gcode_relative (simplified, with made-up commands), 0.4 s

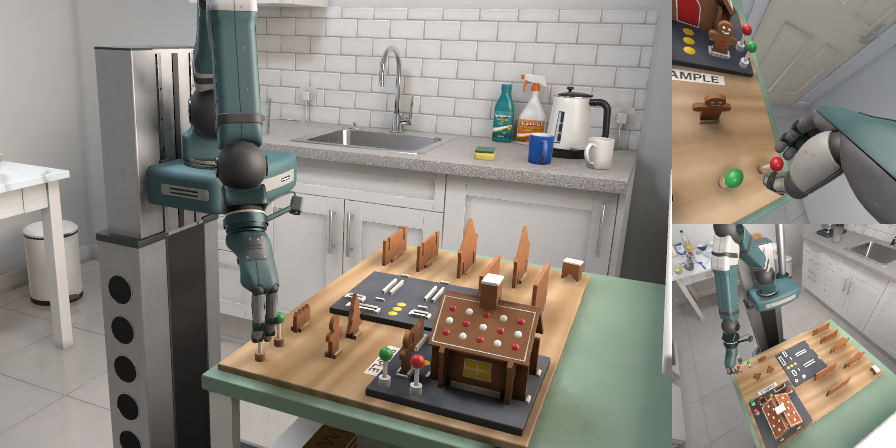R 378 -335 68, -9 11 -99, 65 -74 -14, 29, tips 15 25 124, 21 68 125, 4 69 125. Base. Camera 886 -1111 489, -43 86 -28, 89 45 2

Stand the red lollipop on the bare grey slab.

G91 G1 X-0.3 Y0.1 Z-0.7 A0.0 B0.0 C0.0 S20.4
M100 (thumb) -0.1 4.3 -0.4
M100 (index) 0.0 -4.4 -0.5
M100 (middle) 0.0 -4.9 0.0
